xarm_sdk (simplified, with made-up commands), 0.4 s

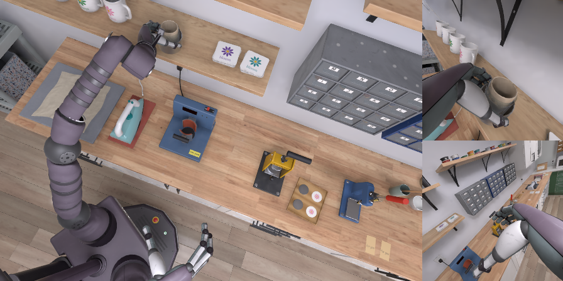R 352 -115 694, 53 63 -57, 77 -64 1, 114, tips 15 -24 137, 21 109 141, 4 109 141, -13 110 136, -28 111 118. L 725 426 584, 80 5 -59, 6 -100 0, 80, tips 15 8 141, 20 -88 141, 3 -87 140, -13 -86 136, -27 -87 121. Camera 380 -126 1302, 28 20 -94, 76 -64 9
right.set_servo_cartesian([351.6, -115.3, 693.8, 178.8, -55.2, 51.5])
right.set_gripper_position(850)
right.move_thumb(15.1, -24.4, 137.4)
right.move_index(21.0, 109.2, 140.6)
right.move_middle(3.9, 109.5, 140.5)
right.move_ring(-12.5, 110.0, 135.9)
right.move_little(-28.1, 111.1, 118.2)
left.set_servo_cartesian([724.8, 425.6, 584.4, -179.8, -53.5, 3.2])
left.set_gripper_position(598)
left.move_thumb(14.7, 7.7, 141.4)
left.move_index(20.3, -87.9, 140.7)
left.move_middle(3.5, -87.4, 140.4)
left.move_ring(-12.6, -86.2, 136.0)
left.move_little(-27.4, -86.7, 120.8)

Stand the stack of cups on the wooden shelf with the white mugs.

right.set_servo_cartesian([351.2, -114.8, 694.0, 178.7, -55.3, 51.6])
left.set_servo_cartesian([755.4, 447.4, 565.3, -180.1, -54.0, 0.2])
left.set_gripper_position(484)
left.move_thumb(16.0, -30.5, 142.3)
left.move_index(19.8, -63.8, 136.7)
left.move_middle(4.3, -74.2, 137.9)
left.move_ring(-11.9, -78.2, 135.0)
left.move_little(-27.5, -86.5, 120.8)
